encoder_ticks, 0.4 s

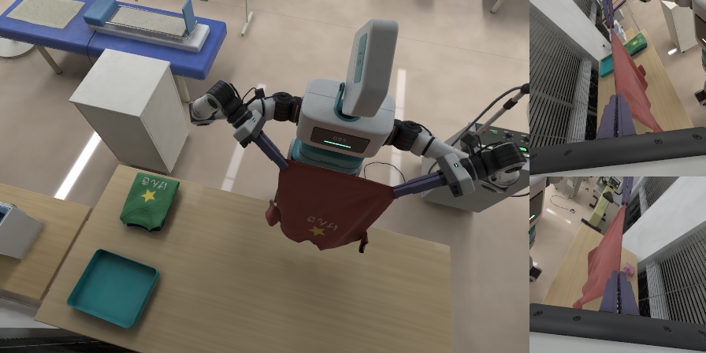R joints 105 60 -45 101 -52 87 -42, 390 -164 1334, 30 78 -55, 87 1 49, 3. L joints 111 64 -52 103 -50 84 -41, 384 169 1334, 33 -77 -55, -87 -2 -49, 3. Torso joints 348. Base. Camera 827 -117 2100, -44 -10 -89, -27 96 2
3245,2732,1531,3193,1451,3036,1568,3,3308,2772,1458,3215,1474,3007,1577,3,348,0,0,2048

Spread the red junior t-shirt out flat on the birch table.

3210,2855,1577,3343,1548,2991,1611,5,3279,2890,1506,3361,1565,2966,1620,4,348,0,0,2048
